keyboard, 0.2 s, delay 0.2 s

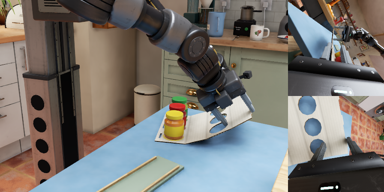R 252 309 785, 60 75 28, 80 -58 -17, 68. L 287 313 985, -14 -6 -99, -64 -75 14, 30. Base. Camera 396, 0 31 95, 100 -1 0

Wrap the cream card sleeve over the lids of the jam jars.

R> a1 r1 l1 x5
